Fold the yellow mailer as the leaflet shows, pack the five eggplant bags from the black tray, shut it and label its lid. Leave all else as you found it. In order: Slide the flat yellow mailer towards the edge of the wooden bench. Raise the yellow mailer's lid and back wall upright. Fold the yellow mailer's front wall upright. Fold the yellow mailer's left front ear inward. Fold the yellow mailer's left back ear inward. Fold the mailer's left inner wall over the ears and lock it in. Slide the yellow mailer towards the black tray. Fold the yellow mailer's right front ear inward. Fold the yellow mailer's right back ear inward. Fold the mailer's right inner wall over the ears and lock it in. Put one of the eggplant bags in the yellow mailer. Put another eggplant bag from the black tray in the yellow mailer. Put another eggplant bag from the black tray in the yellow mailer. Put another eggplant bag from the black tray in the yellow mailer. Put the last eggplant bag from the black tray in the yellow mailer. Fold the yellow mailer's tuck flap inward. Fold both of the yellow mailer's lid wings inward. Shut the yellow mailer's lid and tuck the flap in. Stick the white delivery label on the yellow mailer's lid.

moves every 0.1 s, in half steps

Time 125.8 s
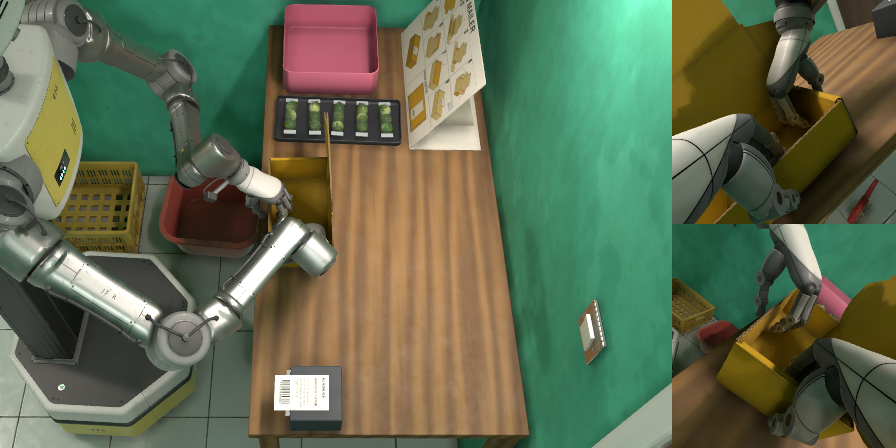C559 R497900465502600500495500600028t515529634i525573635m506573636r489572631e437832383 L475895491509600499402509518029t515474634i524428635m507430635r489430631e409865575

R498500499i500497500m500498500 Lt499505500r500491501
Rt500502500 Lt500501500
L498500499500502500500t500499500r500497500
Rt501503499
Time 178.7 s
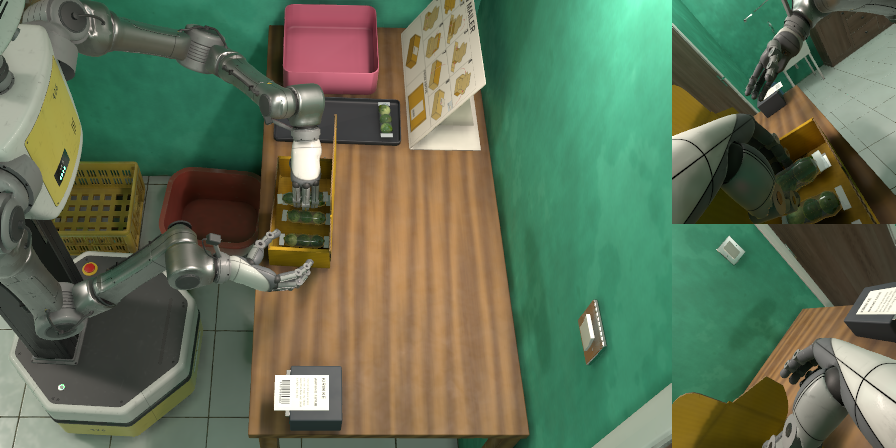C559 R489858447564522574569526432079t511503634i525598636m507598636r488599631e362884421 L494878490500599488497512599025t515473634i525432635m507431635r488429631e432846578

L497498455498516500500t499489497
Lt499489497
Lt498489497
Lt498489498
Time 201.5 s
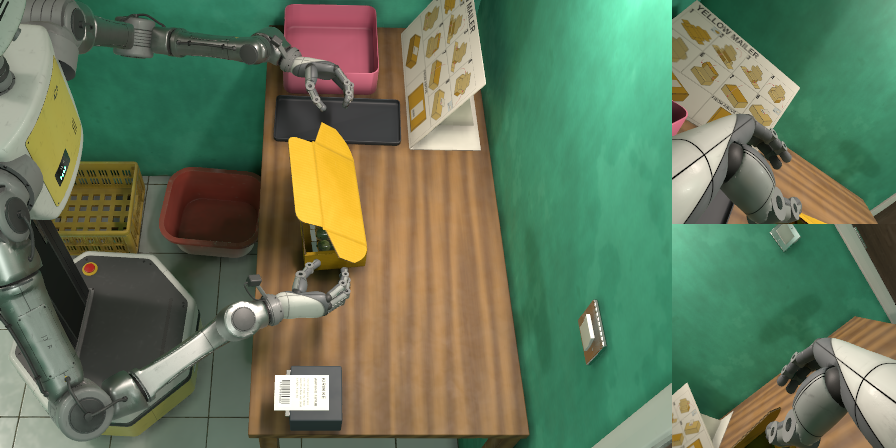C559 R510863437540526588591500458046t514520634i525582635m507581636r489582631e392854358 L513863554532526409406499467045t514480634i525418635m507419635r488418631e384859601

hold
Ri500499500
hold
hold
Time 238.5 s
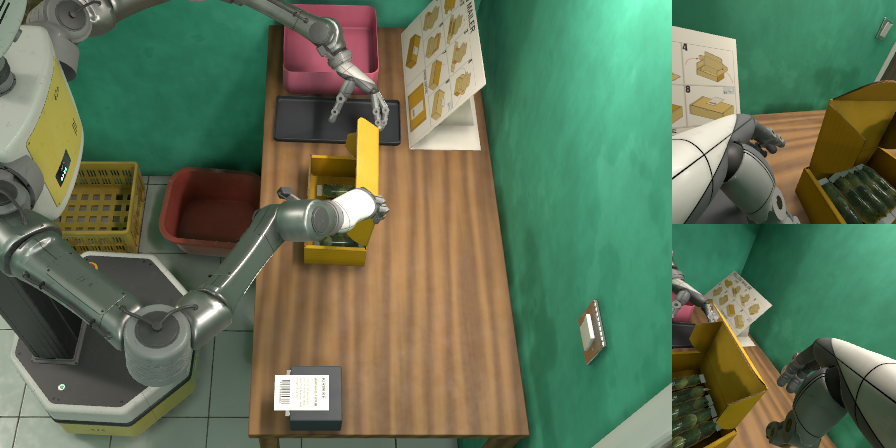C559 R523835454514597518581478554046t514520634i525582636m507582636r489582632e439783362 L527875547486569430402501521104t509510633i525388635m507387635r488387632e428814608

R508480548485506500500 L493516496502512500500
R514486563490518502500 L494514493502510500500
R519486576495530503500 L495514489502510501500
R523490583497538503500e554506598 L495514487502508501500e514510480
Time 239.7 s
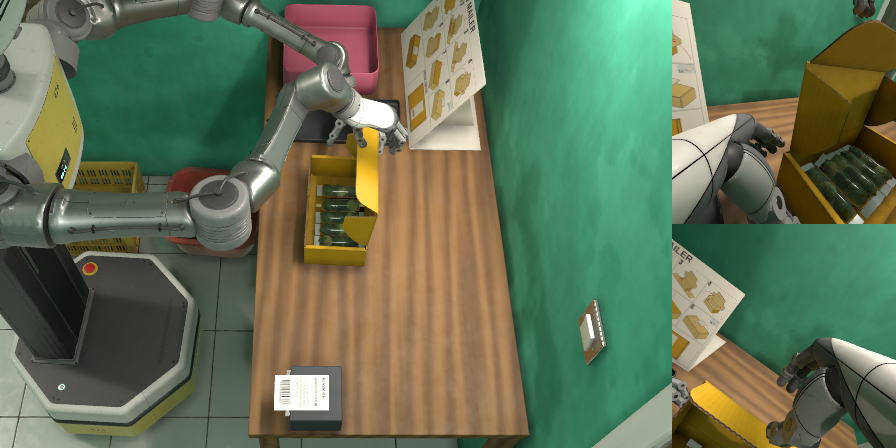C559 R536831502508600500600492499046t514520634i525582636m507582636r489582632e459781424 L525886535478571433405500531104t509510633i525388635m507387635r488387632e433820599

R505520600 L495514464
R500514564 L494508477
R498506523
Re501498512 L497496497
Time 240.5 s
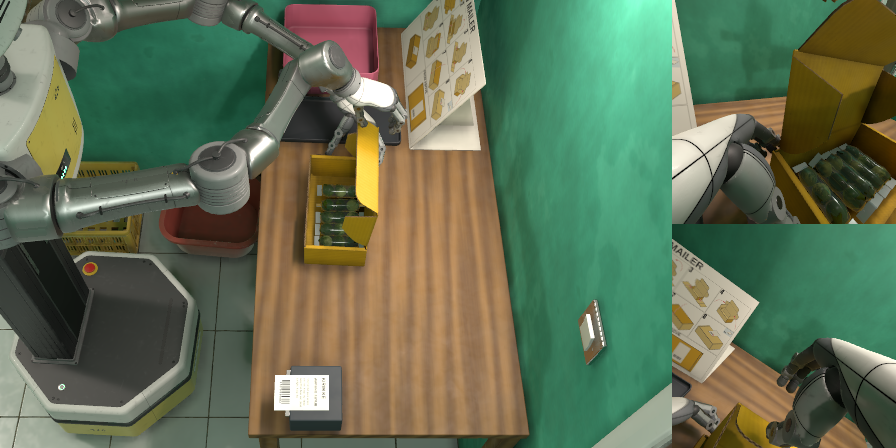C559 R536834516509600500600491496046t514520634i525582636m507582636r489582632e457783441 L525889530478571433405500531104t509510633i525388635m507387635r488387632e434822598

L498498499
hold
R499498496
L498496499
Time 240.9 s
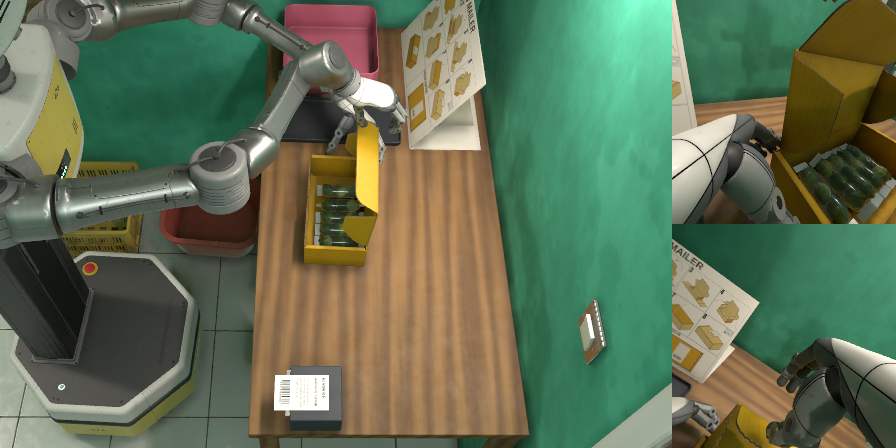C559 R537834516509600500600491496046t514520634i525582636m507582636r489582632e457783441 L525889530478571433405500531104t509510633i525388635m507387635r488387632e434822598

hold
R495498497
R497504497 L492500494
R501512498 L483504484
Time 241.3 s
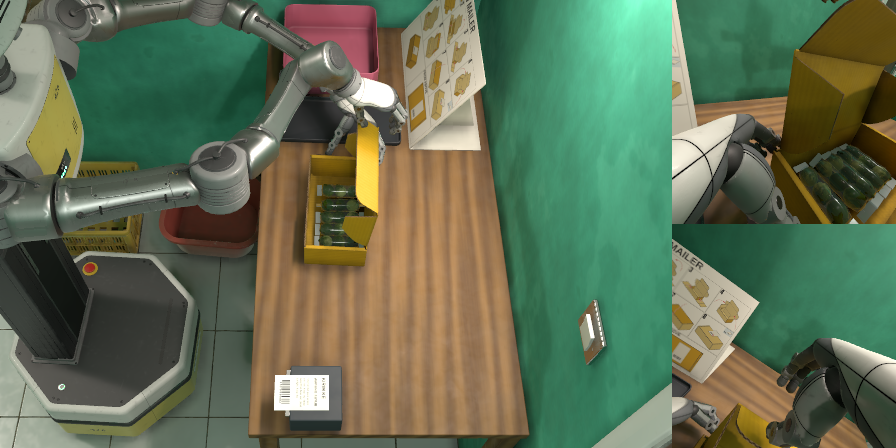C559 R537834516509600500600491496046t514520634i525582636m507582636r489582632e457783441 L525889530478571433405500531104t509510633i525388635m507387635r488387632e434822598

R498522499 L481506480
R487526499 L486502487
R477526500
R467522500
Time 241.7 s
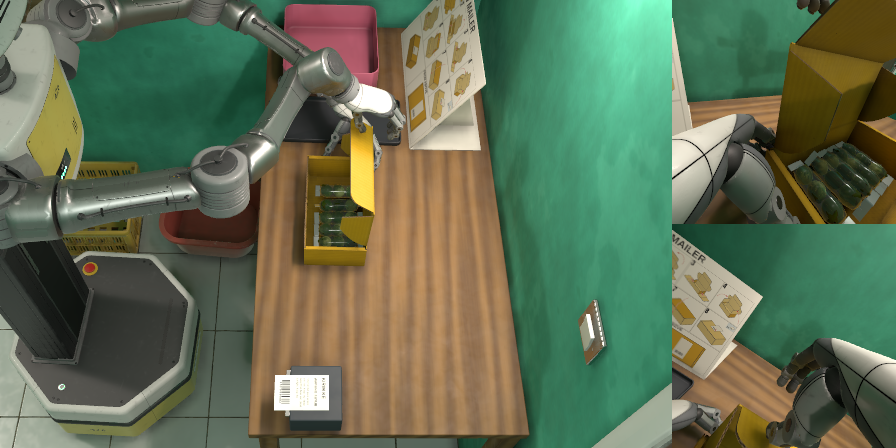C559 R536839516509600500600491496046t514520634i525582636m507582636r489582632e457787440 L523890528478571433405500531104t509510633i525387635m507387635r488387632e433822599

R465522499
R467524498
R473530499
R477536500
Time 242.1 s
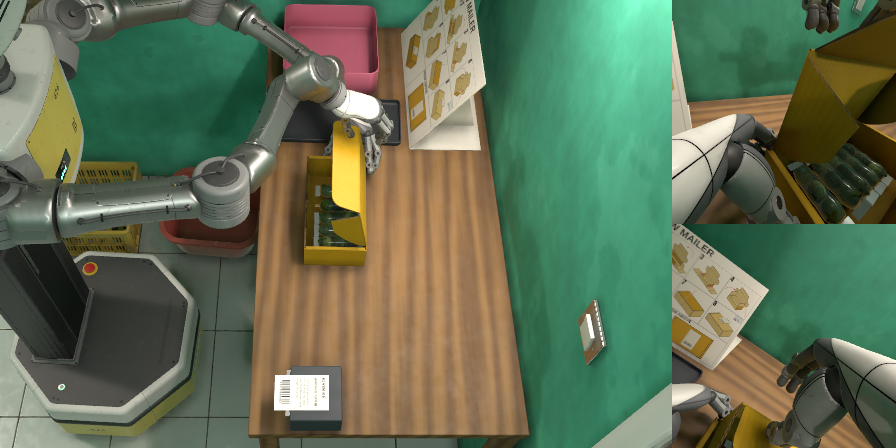C559 R529845516509600500600491496046t514520634i525582636m507582636r489582632e457790437 L523890528478571433405500531104t509510633i525388635m507387635r488387632e433822599

R484528500
R489514499
hold
hold
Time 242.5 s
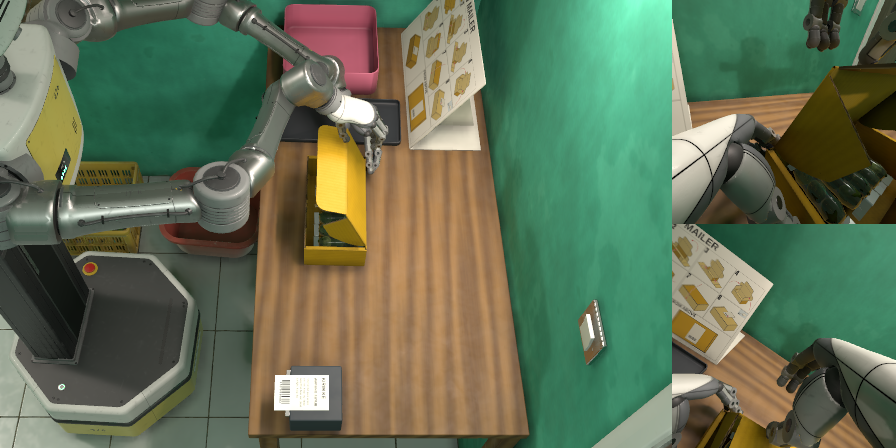C559 R527849517508600500600492496046t514520634i525582636m507582636r489582632e457792436 L523890528478571433405500531104t509510633i525388635m507387635r488387632e433822599

hold
Rt500499500
hold
L499496496
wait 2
L497498497
hold
L496494499498500500500
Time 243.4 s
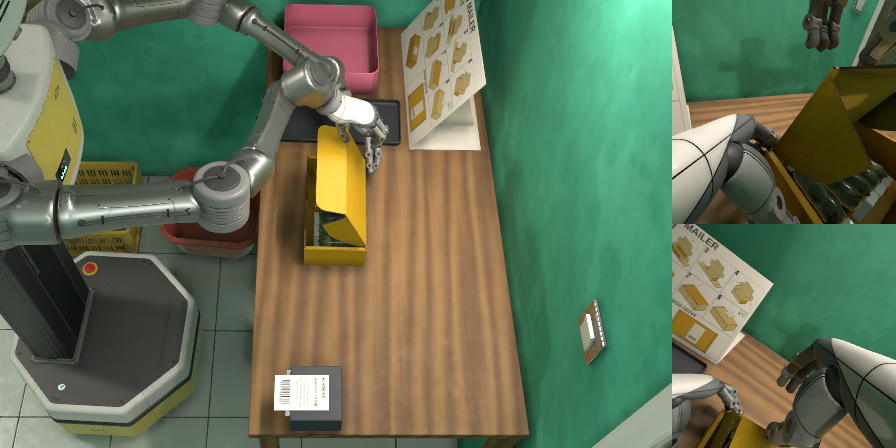C559 R527849517509600500600492496046t513520634i525582636m507582636r489582632e457792436 L523890527478571433405500531104t509510633i525388635m507387635r488387632e433822598

R489496497500500498500e500494502 L494472508492490502500
R479492497 L492448517488478503500
R473488499499498496500 L486436516484472502500e477454547
R471488499 L481440505482472502500
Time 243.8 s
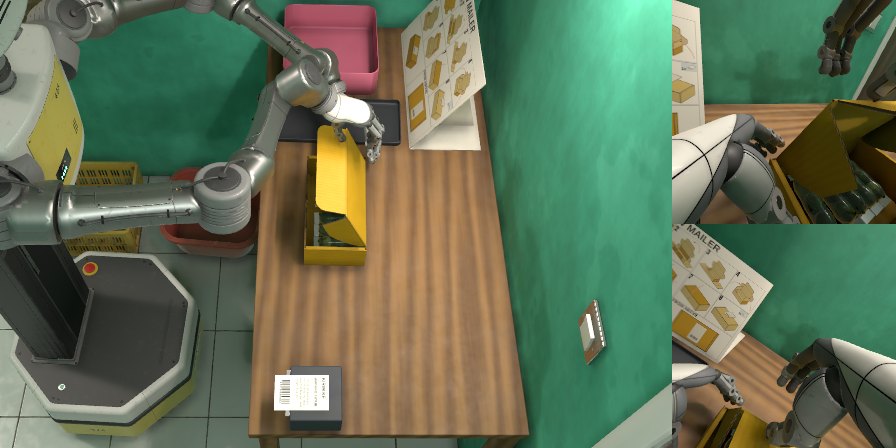C559 R525848517509600500599491496046t513520634i525582636m507582636r489582632e458791435 L522883530484567427402500522104t509510633i525388635m507387635r488387632e429816605

R475490498499498496500 L481454488482476502500
R477492498 L483468475484482502500
R477492498501498498500t500500499 L489482464486486502500
R475490498501498498500 L494490460490490501500
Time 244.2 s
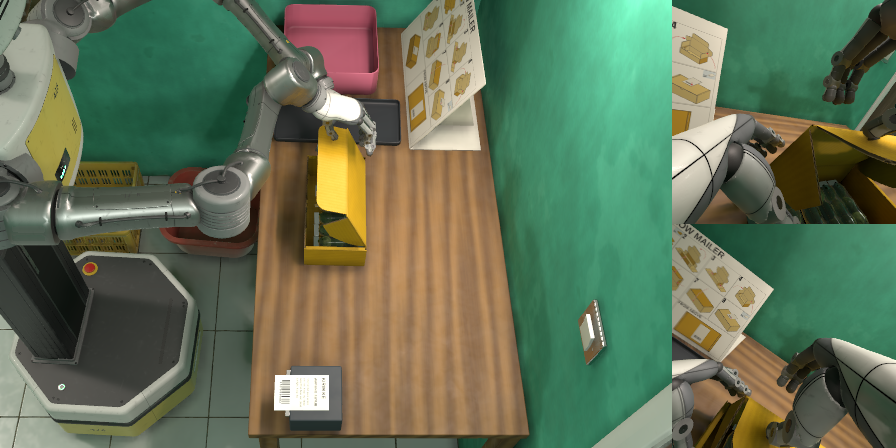C559 R520846517512599500599488498046t514520634i525582636m507582636r489582632e458790432 L520875526496556417400500505104t509510633i525388635m507387635r488387632e429806609

R473490499500498498500 L499494465494494501500
R475490498500498498500t500500501 L503496472496496501500
R484492500 L502498485
R492496500
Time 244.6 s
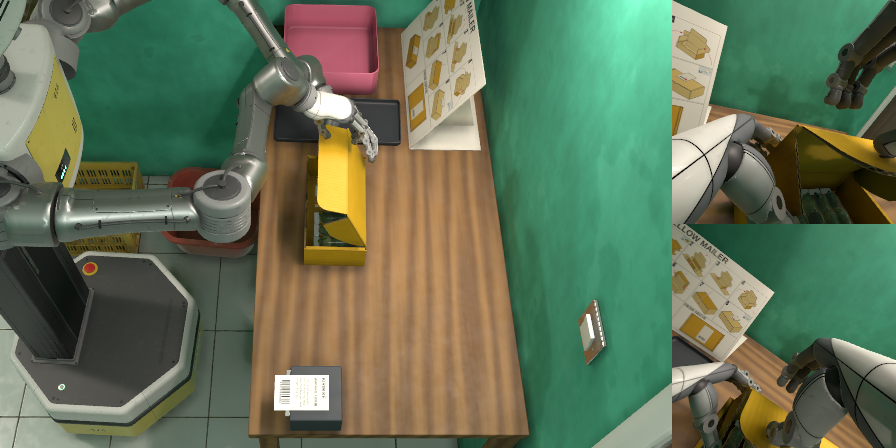C559 R516845516514599500599486499045t514520634i525582636m507582636r489582632e458790430 L521874521499553415400500501104t509510633i525388635m507387635r488387632e434802606

hold
Rt500499500
hold
hold
L496496493
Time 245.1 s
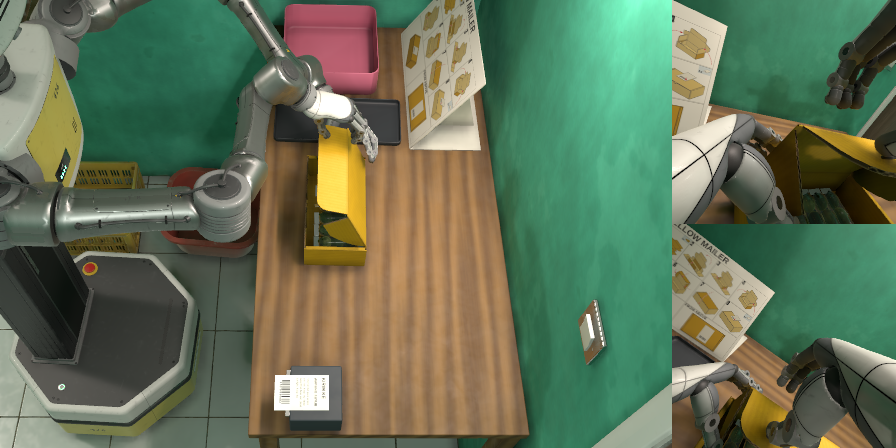C559 R516845517514599500599486499045t514520634i525582636m507582636r489582632e458790430 L521874521499553415400500501104t509510633i525388635m507387635r488387632e434802606

hold
Rt500499500
hold
hold
R493510498 L496498491
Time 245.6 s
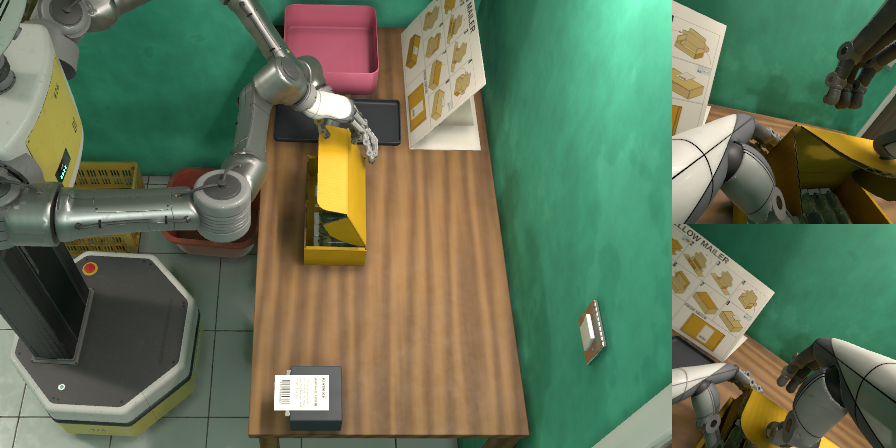C559 R516845517514599500599486499046t514520634i525582636m507582636r489582632e458790430 L521874521499553415400500501104t509510633i525388635m507387635r488387632e434802606

R489522499 L497500486
R491532498
R496532499e498516509 L499498494
R500532498
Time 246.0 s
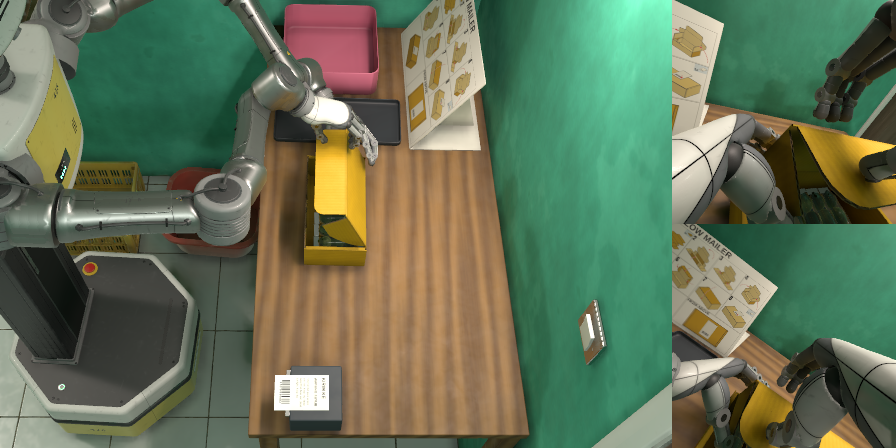C559 R515851517513599500599487499047t513519634i525582636m507582636r489582632e458793430 L521875519499553415400500501104t509511633i525388635m507387635r488387632e435801605

R503528497
R503518497
R501508498
hold
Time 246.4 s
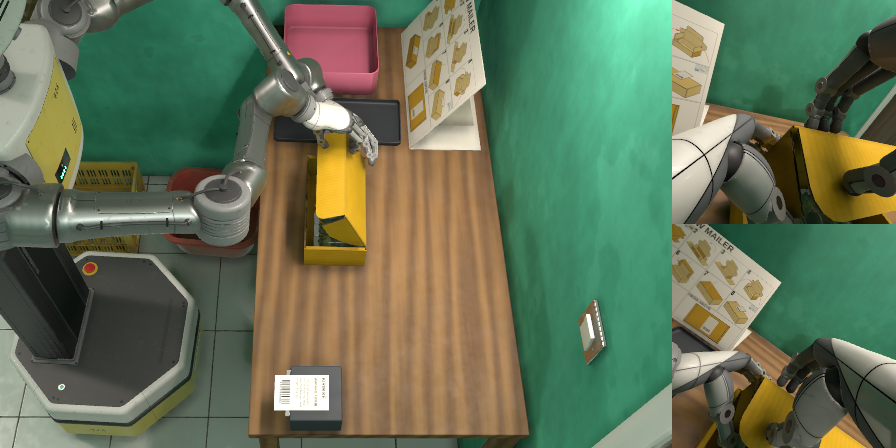C559 R515855517513599500599487499047t513519634i525582636m507582636r489582632e458795431 L521875519499553415400500501104t509511633i525388635m507387635r488387632e435801605

Rt500501500 Lt500499500
hold
R505504497500500498500
R514508497t500502500 L496496501
R512508497 L494496524504506499500
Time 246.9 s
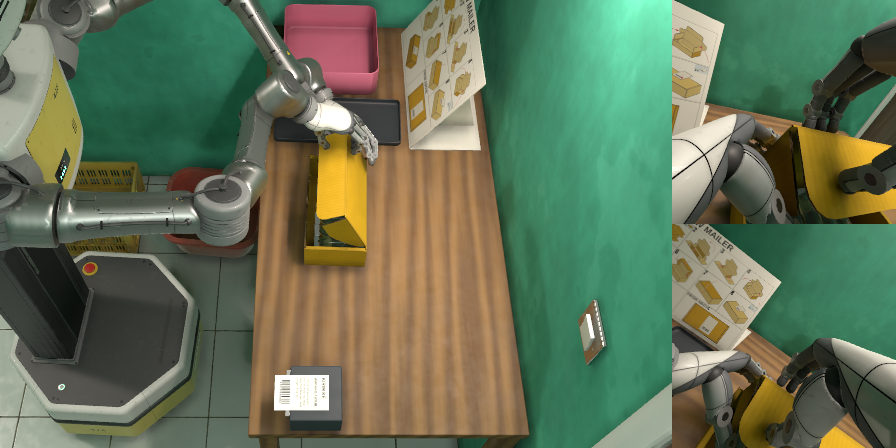C559 R517856517514599500599486499047t513519634i525582636m507582636r489582632e458796432 L521875519499553415400500501104t509510633i525388635m507387635r488387632e435801605

L492496550510512499500
L500514556518518498500
Rt500502499 L510530539522524497500
L515550509522528497500
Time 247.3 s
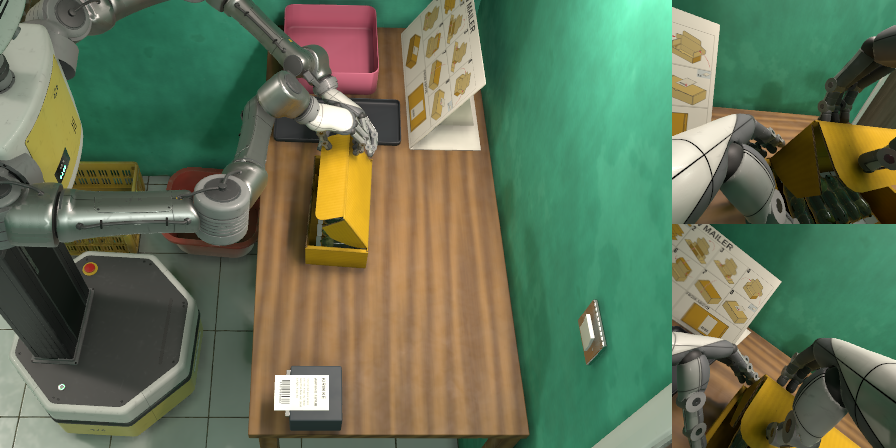C559 R517856517514599500599486499046t513519634i525582636m507582636r489582632e457796432 L521878529489562422401500514104t509510633i525388635m507387635r488387632e427815608

L512556491519526495500
Rt500503500 L501552481516518496500
L485548481510512499500e518518473
L481544480508508506500i499502501m493499502e515512478
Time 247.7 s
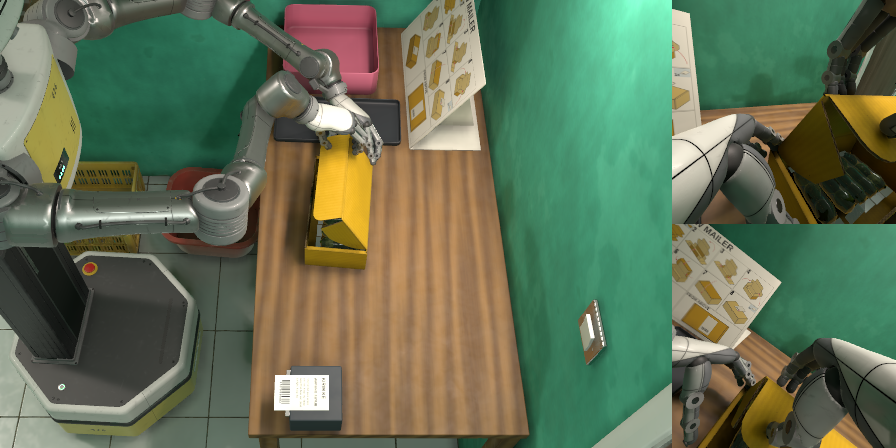C559 R517856517514599500599486499046t514520634i525582636m507582636r489582632e457796432 L522885529485570430404505526104t509510633i526384633m513385633r488387632e430822602

L487534483i498505502m492503503e510508483
Li497508503m495507503e509504487
Li498509503
Li498509503m501501500
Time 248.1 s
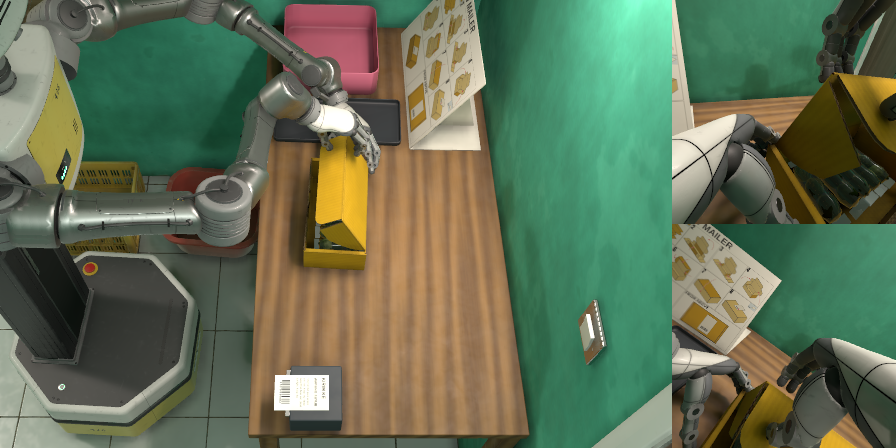C559 R518856517514599500599486499047t513519634i525582636m507582636r489582632e457796432 L522889527481571432404501528104t509510633i525383633m505387636r488387632e431823600

Li498509503m502500499
hold
Rt501504500 L495502497i499509502
Li499509503
